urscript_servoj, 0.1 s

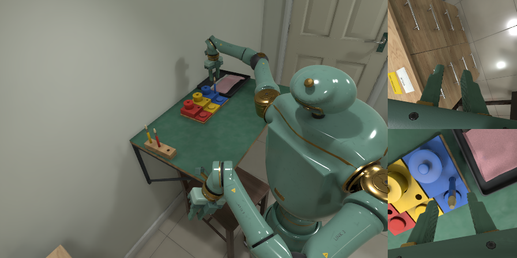R joints 85 124 -70 68 -132 126 -24, 62 -762 1110, 1 0 -100, -96 -27 -1, 42. L joints 86 15 -72 104 96 -124 26, 516 6 1069, 50 -6 -86, -86 11 -50, 25. Torso joints 338. Base. Camera 590 390 1782, -22 -73 -65, -92 38 -12
servoj([1.4771, 2.1579, -1.2212, 1.1896, -2.2989, 2.2065, -0.4251]) # right
rq_move(158) # right
servoj([1.4968, 0.2566, -1.2553, 1.8218, 1.6772, -2.1650, 0.4493]) # left
rq_move(196) # left
set_torso([0.338])
set_base([0.000, 0.000, 0.0000])

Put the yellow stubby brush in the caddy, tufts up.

servoj([1.3946, 2.1546, -1.1466, 1.1658, -2.2882, 2.2447, -0.4511]) # right
set_base([0.000, 0.000, 0.0003])
